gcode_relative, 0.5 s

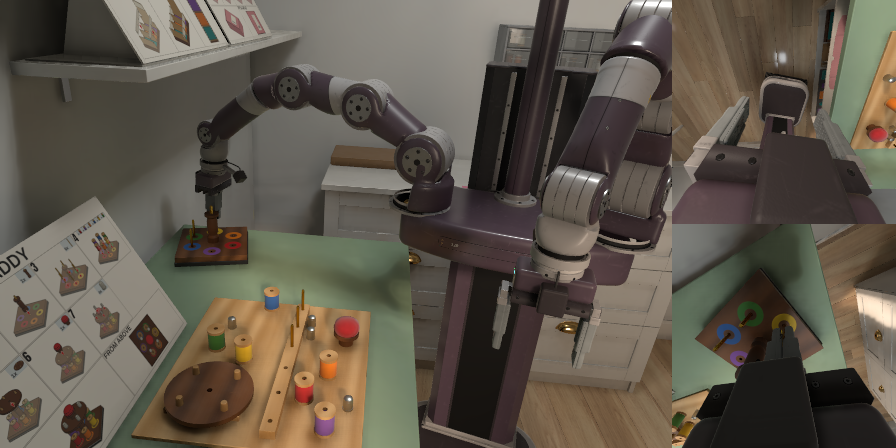R 20 -738 858, 0 -8 -100, -100 -1 0, 5. L 410 55 955, 0 0 -100, 0 -100 0, 94. Base. Camera 1037 -24 1377, -86 -31 -41, -36 93 4

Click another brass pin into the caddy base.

T1 G91 G1 X0.3 Y0.6 Z-7.1 A-0.1 B0.1 C0.1 S0.0
T2 G91 G1 X0.0 Y0.3 Z0.0
